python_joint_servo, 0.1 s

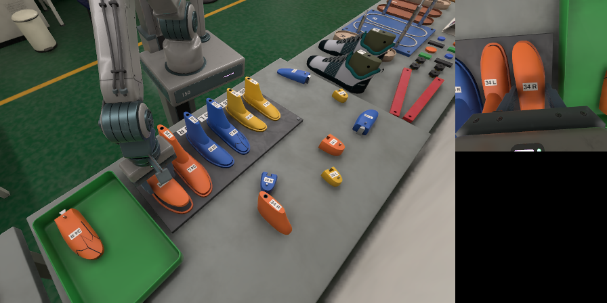R joints 42 37 9 96 -7 48 -40, 497 -311 51, -1 1 -100, 17 -98 -1, 57. Torso joints 514. Base. Camera 830 -324 563, -49 33 -81, 57 82 -1
arm.servo_j([0.728, 0.647, 0.151, 1.677, -0.121, 0.844, -0.700])
arm.gripper.move(0.057)
torso.move(0.514)
base.move(0.000, 0.000, 0.000)

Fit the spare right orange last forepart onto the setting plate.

arm.servo_j([0.742, 0.665, 0.167, 1.696, -0.139, 0.800, -0.688])
arm.gripper.move(0.047)
torso.move(0.515)
